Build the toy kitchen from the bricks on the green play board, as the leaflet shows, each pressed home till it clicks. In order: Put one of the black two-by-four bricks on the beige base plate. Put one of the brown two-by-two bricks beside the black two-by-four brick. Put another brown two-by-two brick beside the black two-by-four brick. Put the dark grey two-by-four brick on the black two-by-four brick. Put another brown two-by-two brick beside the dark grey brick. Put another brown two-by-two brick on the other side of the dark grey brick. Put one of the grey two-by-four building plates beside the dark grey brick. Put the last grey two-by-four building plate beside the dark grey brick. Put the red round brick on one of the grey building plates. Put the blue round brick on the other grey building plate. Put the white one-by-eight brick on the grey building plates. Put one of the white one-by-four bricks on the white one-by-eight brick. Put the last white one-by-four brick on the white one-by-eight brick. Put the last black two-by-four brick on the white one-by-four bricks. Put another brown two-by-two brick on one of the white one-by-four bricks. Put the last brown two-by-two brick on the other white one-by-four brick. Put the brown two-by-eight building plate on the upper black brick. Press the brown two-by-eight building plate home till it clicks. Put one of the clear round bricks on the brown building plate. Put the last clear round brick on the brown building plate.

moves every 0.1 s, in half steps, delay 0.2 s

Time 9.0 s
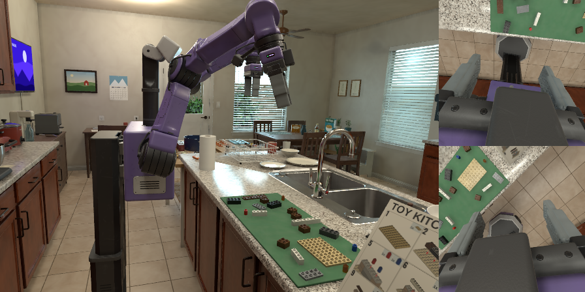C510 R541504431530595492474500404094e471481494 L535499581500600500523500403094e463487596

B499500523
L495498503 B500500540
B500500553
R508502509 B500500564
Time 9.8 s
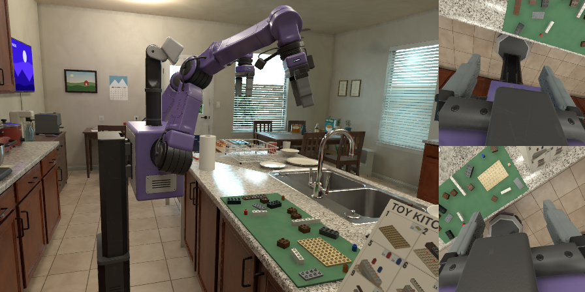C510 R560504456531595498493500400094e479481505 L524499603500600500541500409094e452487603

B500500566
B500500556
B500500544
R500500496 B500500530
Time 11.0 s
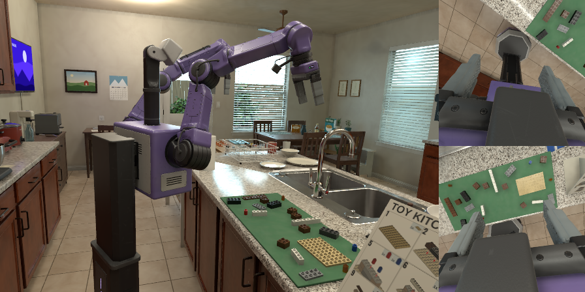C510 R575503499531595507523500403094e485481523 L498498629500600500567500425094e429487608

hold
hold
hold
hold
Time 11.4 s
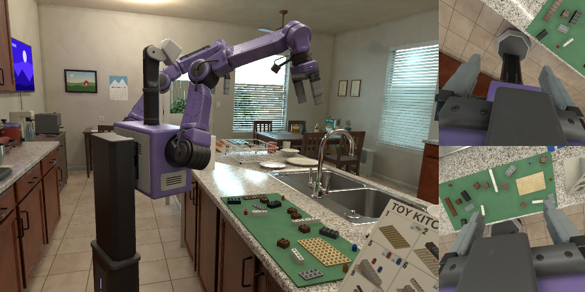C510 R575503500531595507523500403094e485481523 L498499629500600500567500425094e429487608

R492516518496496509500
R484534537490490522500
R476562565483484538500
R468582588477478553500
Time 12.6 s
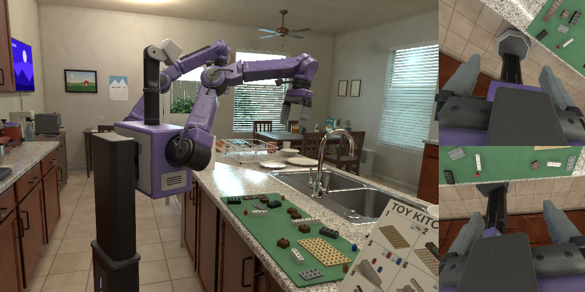C510 R566525524481598490543499410094e494487531 L498499629500600500567500425094e429487608

hold
hold
R500502500
R501508502498502501500
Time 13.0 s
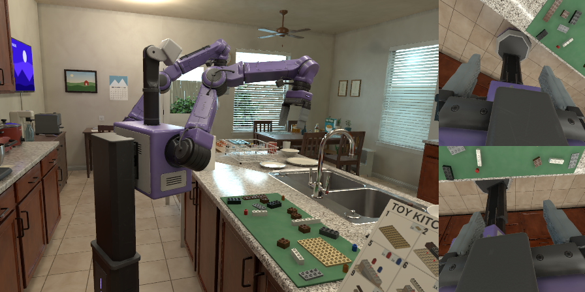C510 R565526525479597489544500410094e494487531 L498499629500600500567500425094e429487608

R505526504496504505500e510500497
R513552511492506507500e523502491
R520586518487510510500e534504487
R528618528483510510500e547508484
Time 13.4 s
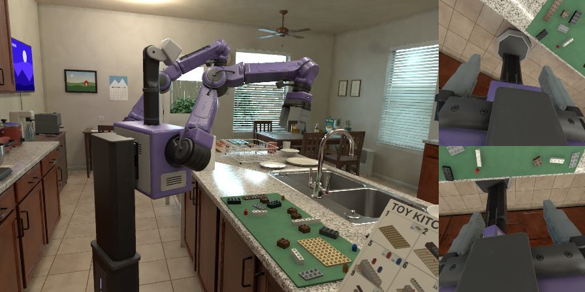C510 R566528525477597488543499410094e495487531 L498498629500600500567500425094e429487608

R528648537480510509500e559512482
R525670548478506506500e566516478
R517682562480500498500e571520475
R510684577485492490500e573522471
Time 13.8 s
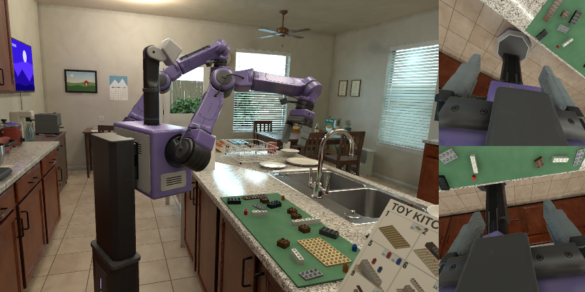C510 R570546529471594481538493408094e501488529 L498499629500600500567500425094e429487608

R504678597495484484500e571524468
R496664616507478477500e570526466
R488642634519474473500e564528463
R483612646530474471500e557528462
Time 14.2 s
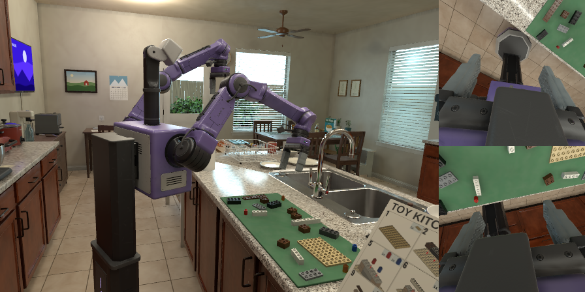C510 R572574541475593472541484410094e512491525 L498499629500600500566500425094e429487608

R479582651538476473500e551526464
R478552645541478476500e543522466
R478530624539482480500e534518471
R482512596533488485500e525512476
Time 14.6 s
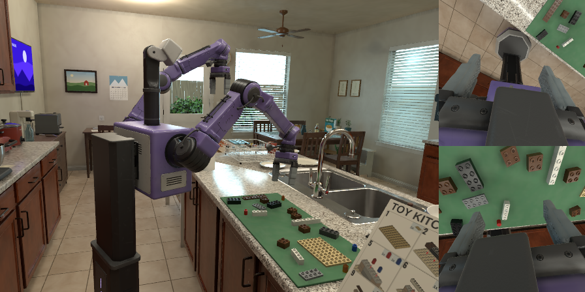C510 R569593565493599485552491415094e524497519 L498499629500600500567500425094e429487608

R488504563523492491500e516508484
Re508504490
R496500514
hold
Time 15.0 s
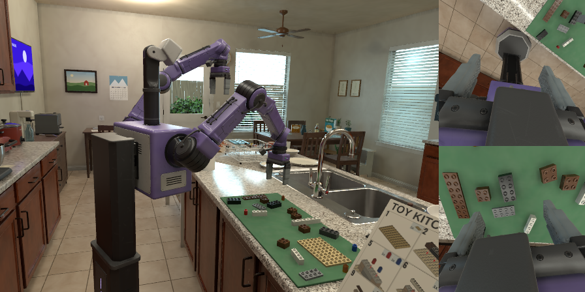C510 R567595577499600498556499417094e526498517 L498499629500600500567500425094e429487608

hold
hold
R500540500500500500460
R500582500500500500460
R500612500500500500460
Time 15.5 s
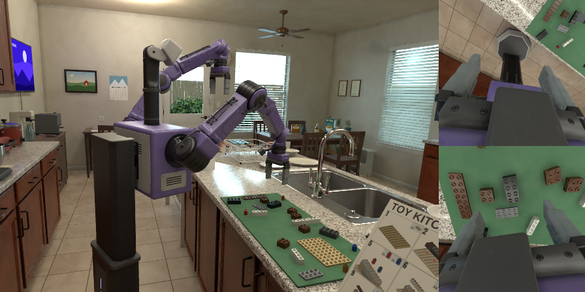C510 R566595578500600500557500418094e527499516 L498499629500600500567500425094e429487608

R501614502500500500483
R501582502
R500548500
R497518499
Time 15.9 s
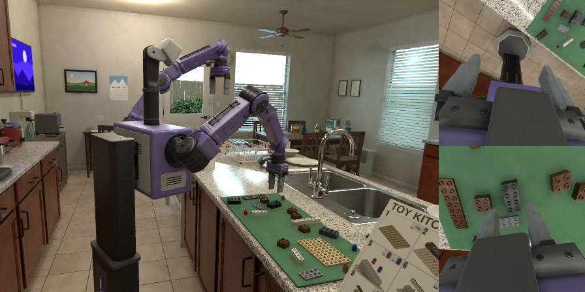C510 R566608578500600500557500418044e530504521 L498499629500600500567500425094e429487608

hold
hold
hold
R499518498
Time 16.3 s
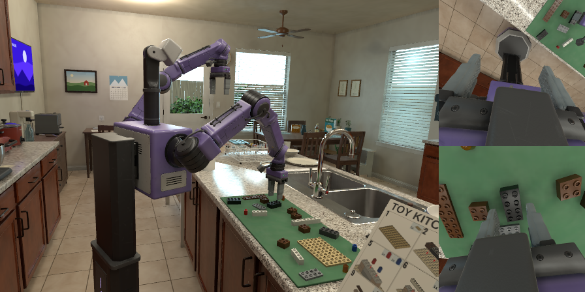C510 R566614578500600500557500418044e531507523 L498498629500600500567500425094e429487608

R497536495
R495548496e514524508
R496548498
R497536499
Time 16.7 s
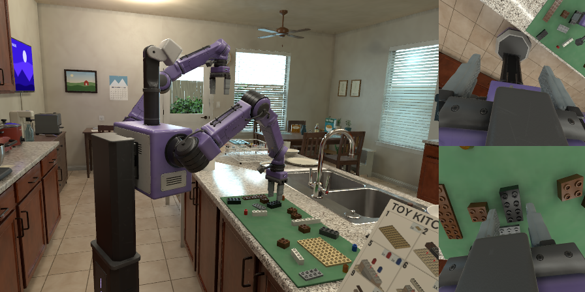C510 R566616578500600500557500418044e532507523 L498499629500600500567500425094e429487608

hold
hold
hold
hold
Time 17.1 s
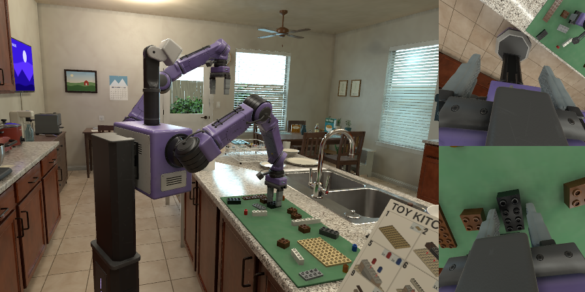C510 R566622577500600500557500418044e533511525 L498499629500600500567500425094e429487608

hold
R500500500500500500460
R500500500500500500460
R500500500500500500469
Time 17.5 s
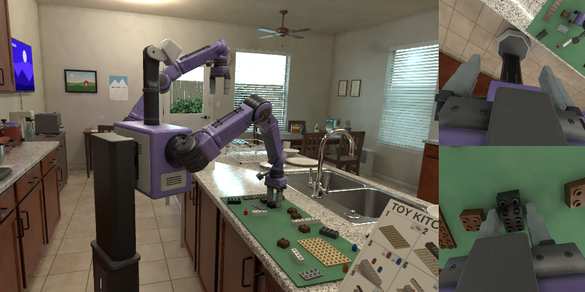C510 R566623577500600500557500418043e533511525 L498499629500600500567500425094e429487608

hold
R502496499
R501474495
R505450481500506500500
R515440438500530500500
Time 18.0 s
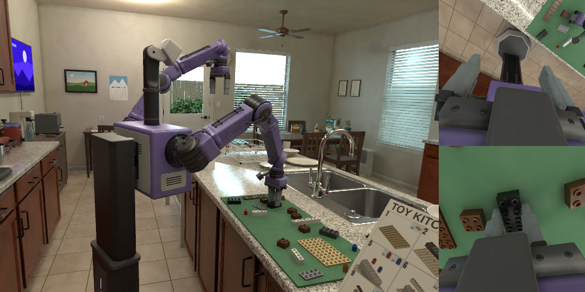C510 R566622577500600500557500418030e533511525 L498499629500600500567500425094e429487608

R526448390500558500500
R535466350500580500500
R539482329500590500500
R541494321498594501500e487464418
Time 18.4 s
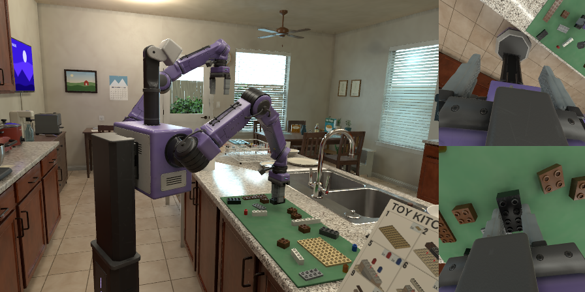C510 R568614568500600500542500409030e531505519 L498499629500600500567499425094e429487608

R543500320498596501500
R543500320498596501500
R542500318498596501500
R544500317500596500500
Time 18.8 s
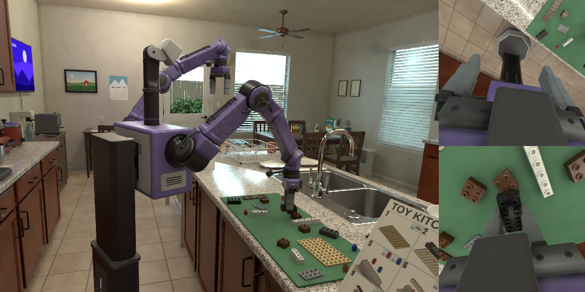C510 R575613541500600500494500400030e529498506 L498499629500600500567500425094e429487608

R543500315500596500500
R543500315497596499500
R542502318497594499500e504510444
R542504325497592499500
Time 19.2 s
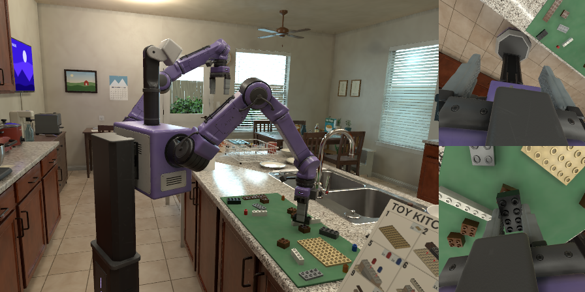C510 R582613510500600501441501419030e528496493 L498499629500600500567500425094e429487608

R538510339498586501500
R529524374498572501500
R520536414499554498500
R511532455499534498500
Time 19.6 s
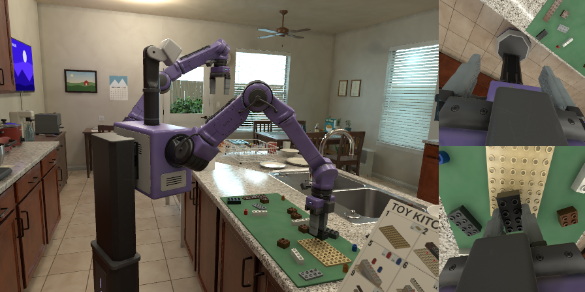C510 R588614487500600501413500450030e529498487 L498499629500600500567500425094e429487608

R504522479
hold
R499502498
hold
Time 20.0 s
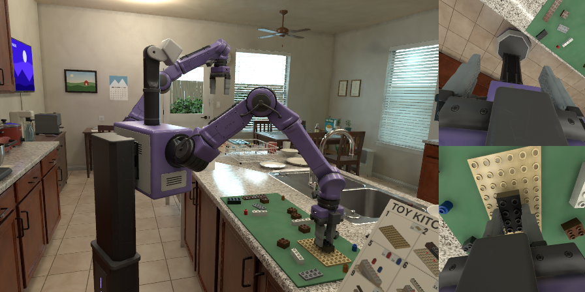C510 R590618479500600500405500468030e532502484 L498499629500600500567500425094e429487608

hold
R498504501
R497506502
hold
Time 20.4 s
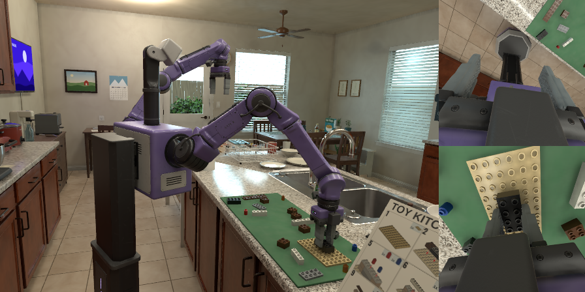C510 R590619479500600500405500468030e532502484 L498498629500600500567500425094e429487608

hold
R498502501
R500504500
R500506500
R500508500
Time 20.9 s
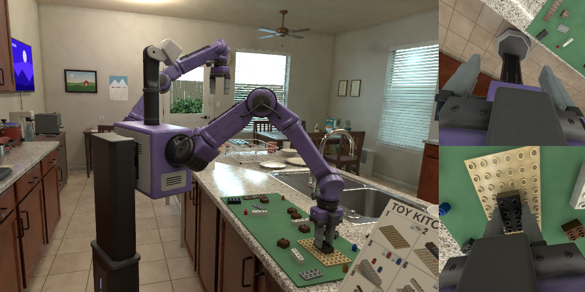C510 R589619479500600500405500468030e532503485 L498499629500600500567500425094e429487608

hold
hold
hold
hold
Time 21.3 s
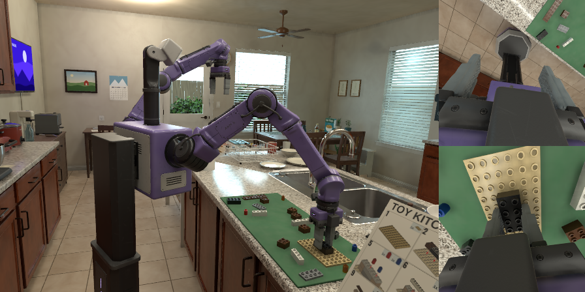C510 R589620479500600500405500468030e533503485 L498498629500600500567500425094e429487608

hold
R500512500
R500518500
R500526500
R500532500
R500534500
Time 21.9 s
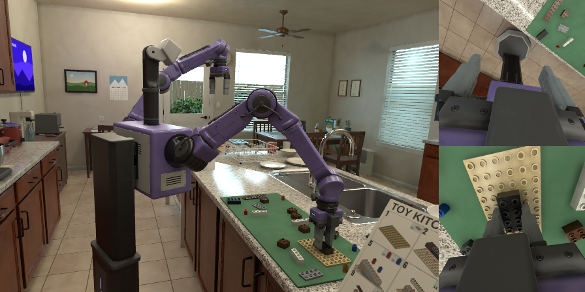C510 R589620479501600500405501468030e533503485 L498498629501600500567499425094e429487608

R500528500
R500516500
R500504500
R500502500
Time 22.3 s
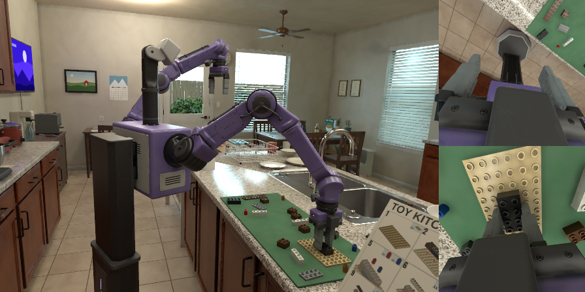C510 R589621479501600500405501468030e534504485 L497498629501600500566499425094e429487608

hold
hold
hold
R500502500501500502514
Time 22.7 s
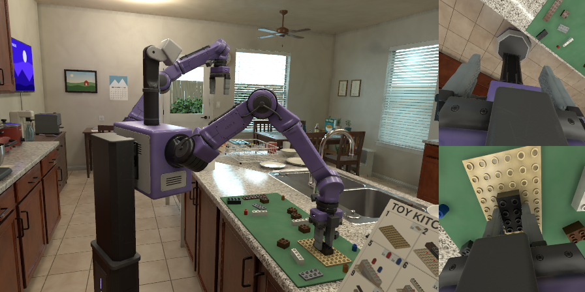C510 R589621479501600500405501468030e533503485 L498499629500600500567500425094e429487608

hold
hold
hold
R497496499
